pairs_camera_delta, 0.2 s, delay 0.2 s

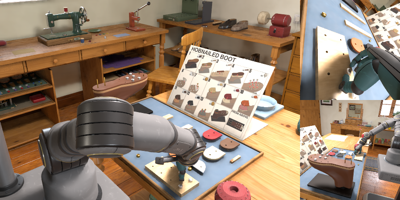R 97 232 879, 1 90 44, 9 -44 90, 13, tips 14 22 91, 14 57 91, 6 37 62. Base. Camera 609, -1 -90 -43

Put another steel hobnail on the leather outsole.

position x=+0 y=+2 z=+1 rotation rx=-0.1 ry=+0.0 rz=+0.0 grip=-7 thumb thumb_x=+0 thumb_y=+5 thumb_z=+0 index index_x=+0 index_y=-4 index_z=+1 middle middle_x=+0 middle_y=-1 middle_z=+0 | base forward=+0 left=+0 turn_left=+0.0
